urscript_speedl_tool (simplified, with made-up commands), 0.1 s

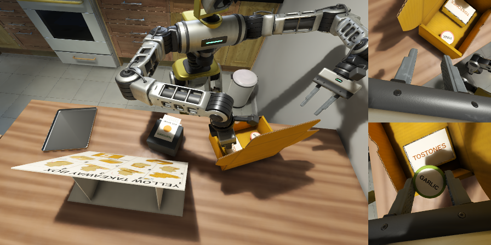R 158 534 267, 31 95 4, 12 0 -99, 49. L 445 454 350, -44 81 -39, -66 0 75, 40. Base. Camera 660, 1 85 53, 100 -1 0

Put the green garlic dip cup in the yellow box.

right: speedl(in_tool([0.253, -0.010, 0.093, 0.13, 0.02, -0.36]), a=5)
right: rq_move(146)
left: speedl(in_tool([0.000, 0.000, 0.000, 0.00, 0.00, 0.00]), a=5)
left: rq_move(163)
set_base([0.000, 0.000, 0.00])
